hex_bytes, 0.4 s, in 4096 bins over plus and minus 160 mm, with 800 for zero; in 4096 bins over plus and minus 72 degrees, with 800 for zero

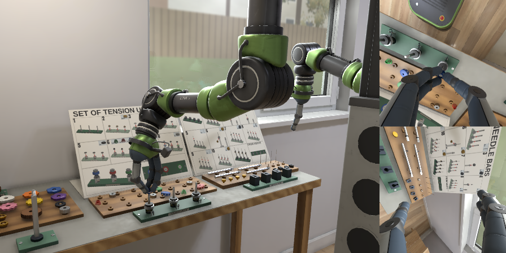R 358 167 1231, -28 72 64, -40 -69 60, 126, tips 0 -75 146, 12 74 147, -12 74 147. L -111 336 863, 6 100 7, -60 9 -79, 1, tips 0 9 145, 12 -10 147, -12 -9 147. Base. Camera 423, 0 19 98, 100 -2 0

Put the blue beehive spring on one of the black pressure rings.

80080080080080080000080080080080080080080080080080980686B800800800FFF800800800800800800800800800800800800
